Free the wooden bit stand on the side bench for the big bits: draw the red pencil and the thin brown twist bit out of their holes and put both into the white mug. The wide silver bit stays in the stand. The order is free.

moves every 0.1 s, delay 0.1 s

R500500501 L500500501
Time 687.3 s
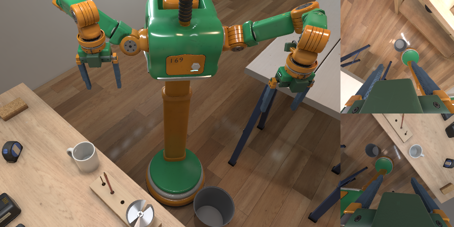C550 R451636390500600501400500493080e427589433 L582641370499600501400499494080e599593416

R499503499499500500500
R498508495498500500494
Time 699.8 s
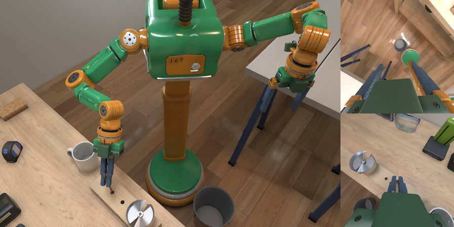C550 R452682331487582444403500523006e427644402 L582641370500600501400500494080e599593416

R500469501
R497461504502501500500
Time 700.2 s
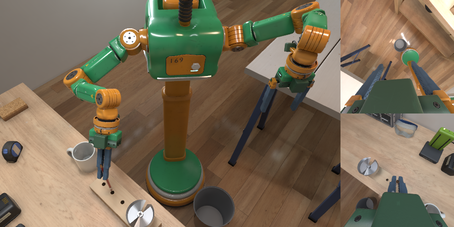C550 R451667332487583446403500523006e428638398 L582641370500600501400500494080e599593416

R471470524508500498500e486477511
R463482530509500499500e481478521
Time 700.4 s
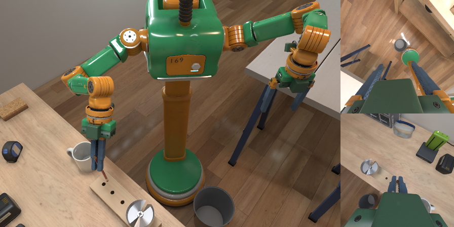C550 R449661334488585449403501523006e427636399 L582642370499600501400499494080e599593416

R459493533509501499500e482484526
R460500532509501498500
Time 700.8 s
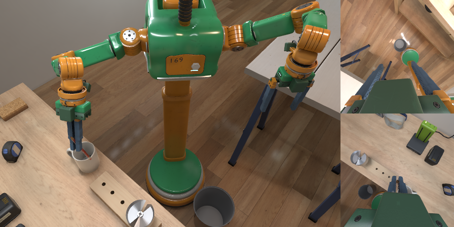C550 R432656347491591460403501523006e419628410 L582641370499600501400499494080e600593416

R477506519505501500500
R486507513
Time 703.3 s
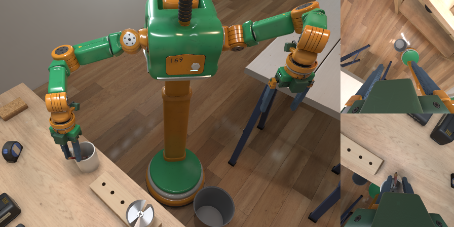C550 R421687356495598483403500523030e416630417 L582641370500600501400500494080e599593416

R501497503
R502494507
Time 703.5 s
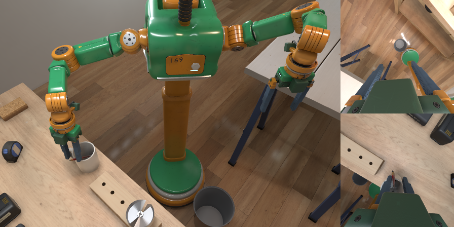C550 R421687356495598483403500524030e416630417 L582641370500600501400500494080e599593416

R504487512
R505478516
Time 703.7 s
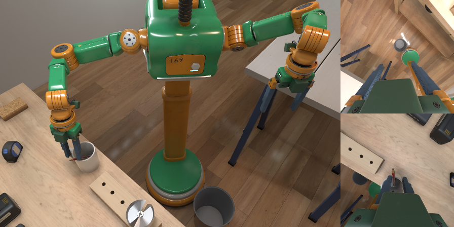C550 R422685358495598483403499524030e416629418 L582641370500600501400500494080e599593416

R505470518500500500516
R504465517
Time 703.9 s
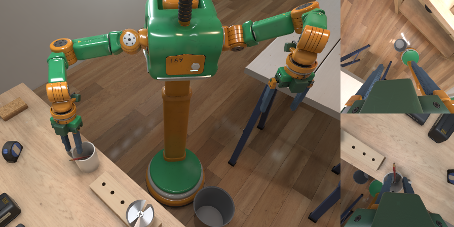C550 R423680361495598483403499524034e415626421 L582641370500600501400500494080e599593416

R503466513500500499514
R503472508
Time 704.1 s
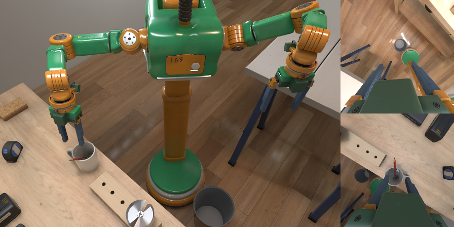C550 R423672364495598483403499524056e415623423 L582641370500600501400500494080e599593416

R502479505
R501486503
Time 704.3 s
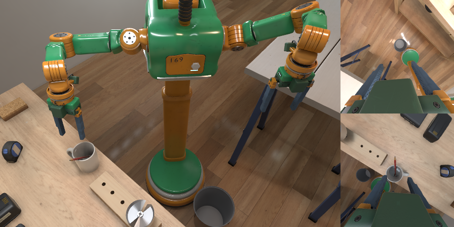C550 R424666366496598482403500524058e415622424 L582641370500600501400500494080e599593416

R501492503
hold
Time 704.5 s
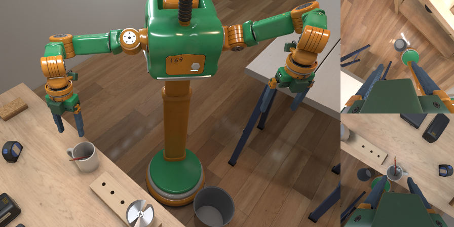C550 R424664366496598483403500523058e415623423 L582641370500600501400500494080e599593416

R501499502500500500503
hold
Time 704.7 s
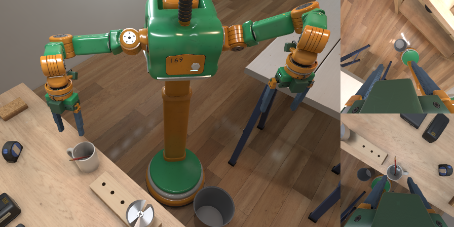C550 R424664366496598483403500523058e415623423 L582641370500600501400500494080e599593416

hold
R500500501
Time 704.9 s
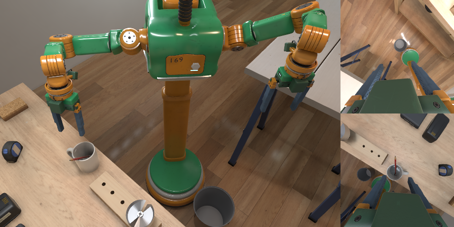C550 R424663366496598483403500523061e415623423 L582641370500600501400500494080e599593416

hold
hold
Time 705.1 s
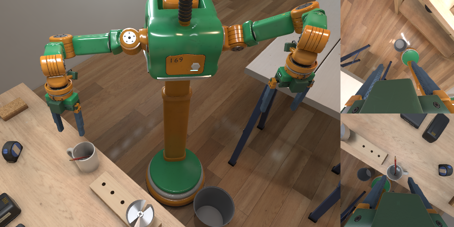C550 R424664366496598483403500523061e415623423 L582641370500600501400500494080e599593416

hold
hold
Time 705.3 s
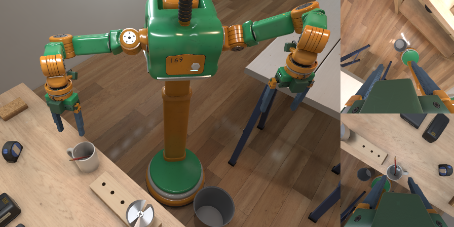C550 R424664366496598483403500523061e415623423 L582641370500600501400500494080e599593416

hold
hold
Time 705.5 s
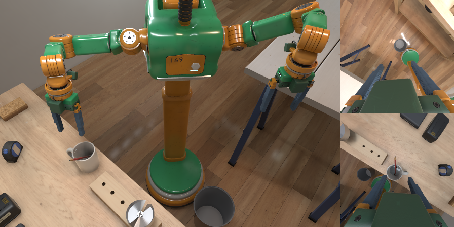C550 R424664366496598483403500523061e415623423 L582641370500600501400500494080e599593416

done
